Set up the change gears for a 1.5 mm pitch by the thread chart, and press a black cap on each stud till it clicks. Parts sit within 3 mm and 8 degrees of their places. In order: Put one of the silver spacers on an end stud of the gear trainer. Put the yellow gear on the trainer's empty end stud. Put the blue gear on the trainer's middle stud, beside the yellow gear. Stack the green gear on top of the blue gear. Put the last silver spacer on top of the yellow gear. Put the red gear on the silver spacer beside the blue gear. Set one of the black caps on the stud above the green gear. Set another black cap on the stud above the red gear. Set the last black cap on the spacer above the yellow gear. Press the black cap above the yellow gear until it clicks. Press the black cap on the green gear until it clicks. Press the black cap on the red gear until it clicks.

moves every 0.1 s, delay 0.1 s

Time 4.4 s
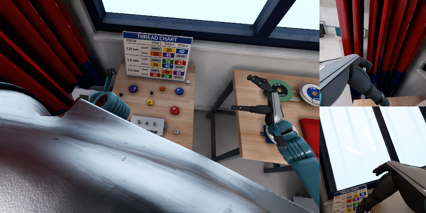C564 R572612324426529560547458578096t515488623i521606624m504606625e601592208 L440614330493569572599500510096t515512623i521394624m504394625e414601256 E526564

hold
B499500504
B497499514
B493498527
B489498540
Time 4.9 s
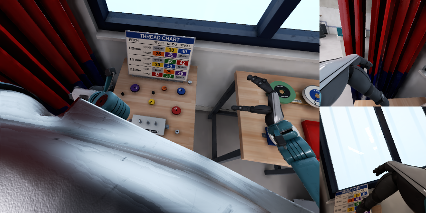C564 R572612324426529560547458578096t515488623i521606624m504606625e601592208 L440614330493569572599500510096t515512623i521394624m504394625e414601256 E526564

B487497552
B485496561
B483495568
B482495572
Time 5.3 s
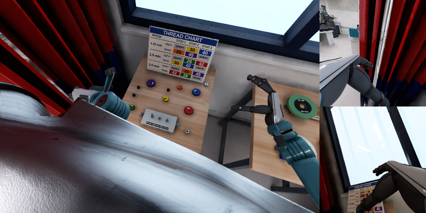C564 R572612324425529560547458578096t515488623i521606624m504606625e600592206 L440614330493569572599500510096t515512623i521394624m504394625e415601259 E526564

B482495573
B482495572
B483495568
B485496561
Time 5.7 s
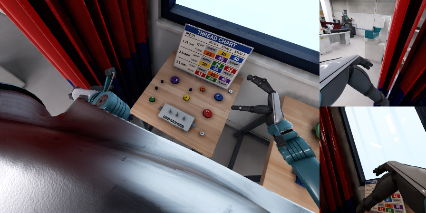C564 R572612324426529560547458578096t515488623i521606624m504606625e601592208 L440614330493569572599500510096t515512623i521394624m504394625e414601256 E526564

B487497552
B490498541
B493498528
B496499515
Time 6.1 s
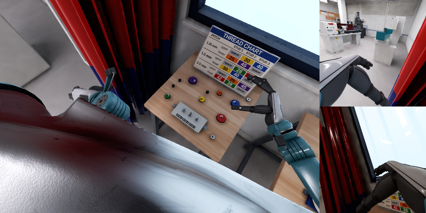C564 R572612324426529560547458578096t515488623i521606624m504606625e601592209 L440614330493569572599500510096t515512623i521394624m504394625e414601256 E526564

hold
hold
hold
hold
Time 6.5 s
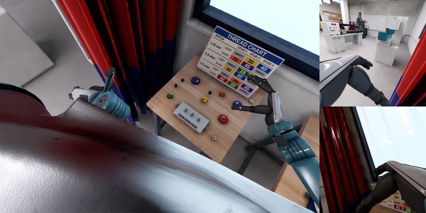C564 R572612324426529560547458578096t515488623i521606624m504606625e601592208 L440614330493569572599500510096t515512623i521394624m504394625e414601256 E526564

hold
E498499
E481491
E451478
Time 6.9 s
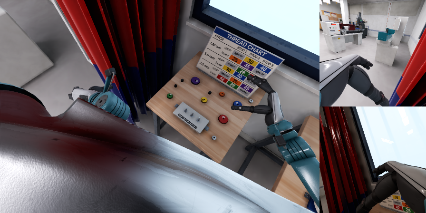C563 R570612325424529559545458579096t515488623i521606624m504606625e602592210 L438614329491569572599500512096t515512623i521394624m504394625e414601254 E525563

E420464
E402455
E405456
E429467
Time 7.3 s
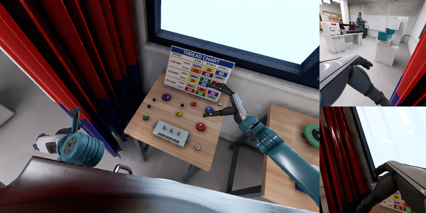C552 R530614344407529523510458590096t515488623i521606624m504606625e605594251 L407616294463569562586500551096t515512623i521394624m504394625e415603216 E501552

hold
hold
hold
hold
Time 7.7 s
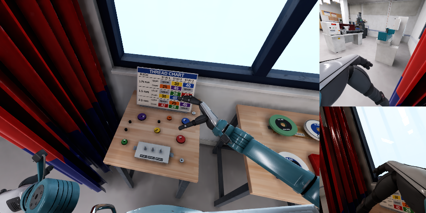C550 R519615345405529514501458591096t515488623i521606624m504606625e603595260 L402617284457569559581500559096t515512623i521394624m504394625e418604207 E496550

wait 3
Rm500499500
Ri498500500m500485500
Ri496500500m500453485
Ri495500500m501445465
Rm502460454
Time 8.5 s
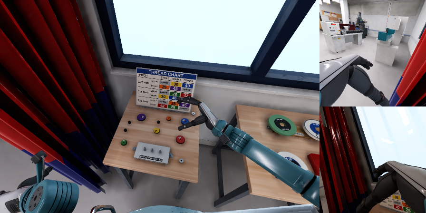C550 R519615345405529514501458591085t515488623i518605624m504571618e603595260 L402617284457569559581500559096t515512623i521394624m504394625e418604207 E496550

Ri498500500m502483465
hold
hold
hold
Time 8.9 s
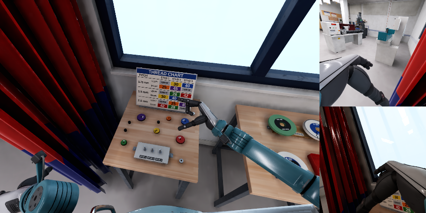C550 R519615345405529514501458591072t515488623i516605624m506544575e603595260 L402617284457569559581500559096t515512623i521394624m504394625e418604207 E496550

Rm500500499 Lm500501500
Li498500500m500515500
Li496500500m500547485
Li495500500m501554465
Lm502540454
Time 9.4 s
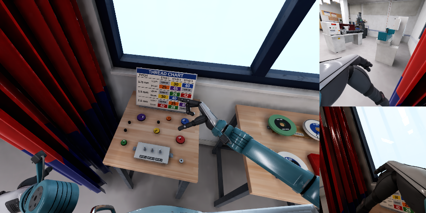C550 R519615345405529514501458591072t515488623i516605624m506544574e603595260 L402617284457569559581500559086t515512623i518395624m504429618e418604207 E496550

Li498500500m502517465
hold
hold
hold
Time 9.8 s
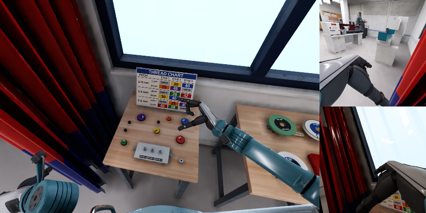C550 R519615345405529514501458591072t515488623i516605624m506544574e603595260 L402617284457569559581500559072t515512623i516395624m506456575e418604207 E496550

R507502509498503498500t500505501i500495501 L509505505503503499500t500495501i500505501e510501495
R514504519495506496500t500511501i500489501 L519511511506506497500t500489501i500511501e516501492
R521506529492510495500t500512501i500488501 L530517516509510495500t500487501i500512501e510500494
R526508536490512494500t500513500i500487500 L536521520511512494500t500487500i500513500e503499496
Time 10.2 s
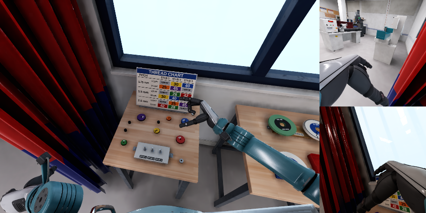C550 R523616351407533518505462592059t515496624i516597625m506544574e605593263 L408620288463566565584494554059t515504624i516403625m506456575e422604205 E496550

R528509540489513493500t500512500i500487500 L539524522512514494500t500490500i500506500e502500498
R529509542488514492500t500513500i500487500 L540524523513514494500t500494500i500506500e502501500
R529509541488514492500t500503500i500498500 L540524523513514493500t500496500i500505500m500500499
R530508541489514492500t500511499i500490499m500500499 L540524523513514493500t500491500i500510500m500500497
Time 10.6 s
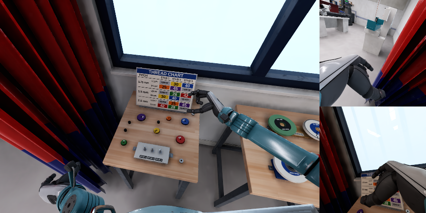C550 R536620368416546529520477595036t515511624i516581625m506544574e607586273 L426629298482555581592479534043t515493624i516413625m506456575e423604206 E496550

R529509541489514492500t500501500i500498500m499500500 L540524524513514493500t500499500i499500500m500500499
R528509542488514492500t500503500i500496500m500500501 L540524524513514493500m500500501
R528509542488514492500t500504500i500495500m500500501 L540525524512515493500t500504500
R528509542489514492500t501519497i501481497m500500497 L539525524512515494500
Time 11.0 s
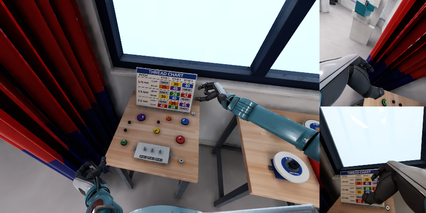C550 R549625387429560536538490592031t515514624i516577625m506543575e604577287 L444639308505539592593465510039t515490624i515415625m506457574e425607210 E496550

R527508540489513492500t500501500i500499500m500500499 L538524524512514494500
R525507537490512492500t499497501i499506501 L536522523511512494500e504507524
R520505529492509494500t499492501m500500502 L528517518509510495500
R513503520495506496500 L518511512506507497500
